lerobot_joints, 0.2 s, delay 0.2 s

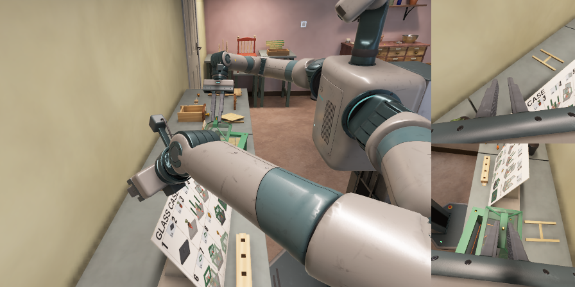R joints 71 68 -59 125 -72 73 -29, 485 -224 292, 7 58 -81, 99 -10 1, 17. L joints 119 71 -115 122 -98 39 22, 637 293 347, 63 -44 -64, -57 -82 0, 22. Torso joints 747. Base. Camera 414 752 724, 7 -87 -49, -100 -6 -4
{"right_j1.pos": 70.7, "right_j2.pos": 67.7, "right_j3.pos": -58.9, "right_j4.pos": 125.4, "right_j5.pos": -72.2, "right_j6.pos": 72.7, "right_j7.pos": -28.8, "right_grip.pos": 13, "left_j1.pos": 118.5, "left_j2.pos": 71.2, "left_j3.pos": -115.5, "left_j4.pos": 121.8, "left_j5.pos": -98.3, "left_j6.pos": 38.6, "left_j7.pos": 22.0, "left_grip.pos": 17, "t1.pos": 746.8, "forward.pos": 0.0, "left.pos": 0.0, "turn_left.pos": 0.0}

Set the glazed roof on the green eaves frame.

{"right_j1.pos": 66.0, "right_j2.pos": 74.8, "right_j3.pos": -59.3, "right_j4.pos": 134.1, "right_j5.pos": -75.9, "right_j6.pos": 66.1, "right_j7.pos": -23.0, "right_grip.pos": 0, "left_j1.pos": 118.4, "left_j2.pos": 71.1, "left_j3.pos": -115.5, "left_j4.pos": 121.6, "left_j5.pos": -98.4, "left_j6.pos": 38.6, "left_j7.pos": 22.0, "left_grip.pos": 17, "t1.pos": 746.9, "forward.pos": 0.0, "left.pos": -0.2, "turn_left.pos": 0.0}
